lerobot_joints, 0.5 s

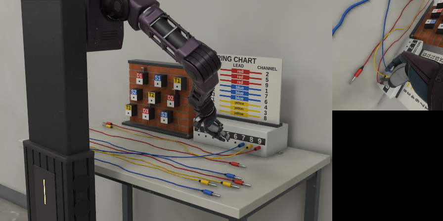R joints 10 61 -59 107 -4 -38 -11, 396 -285 92, 55 -55 -63, 36 84 -41, 11, tips 13 23 105, 13 56 106, 6 37 62, -8 34 55, -18 33 50. Torso joints 873. Base. Camera -913 -1335 561, 68 70 -22, 72 -70 0
{"j1.pos": 10.0, "j2.pos": 60.8, "j3.pos": -58.9, "j4.pos": 107.1, "j5.pos": -4.0, "j6.pos": -38.2, "j7.pos": -11.4, "grip.pos": 13, "thumb_x.pos": 12.6, "thumb_y.pos": 22.9, "thumb_z.pos": 104.6, "index_x.pos": 12.9, "index_y.pos": 55.7, "index_z.pos": 105.5, "middle_x.pos": 5.6, "middle_y.pos": 36.5, "middle_z.pos": 62.3, "ring_x.pos": -8.2, "ring_y.pos": 34.0, "ring_z.pos": 55.3, "little_x.pos": -17.9, "little_y.pos": 33.0, "little_z.pos": 50.0, "t1.pos": 872.7, "forward.pos": 0.0, "left.pos": 0.0, "turn_left.pos": 0.0}

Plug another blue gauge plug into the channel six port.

{"j1.pos": -17.0, "j2.pos": 62.9, "j3.pos": -40.3, "j4.pos": 111.2, "j5.pos": -29.6, "j6.pos": -48.1, "j7.pos": 32.2, "grip.pos": 14, "thumb_x.pos": 12.6, "thumb_y.pos": 22.9, "thumb_z.pos": 104.6, "index_x.pos": 12.9, "index_y.pos": 55.6, "index_z.pos": 105.5, "middle_x.pos": 5.6, "middle_y.pos": 36.6, "middle_z.pos": 61.5, "ring_x.pos": -8.3, "ring_y.pos": 33.7, "ring_z.pos": 54.8, "little_x.pos": -17.7, "little_y.pos": 33.0, "little_z.pos": 50.1, "t1.pos": 872.6, "forward.pos": 0.1, "left.pos": 0.0, "turn_left.pos": 0.0}
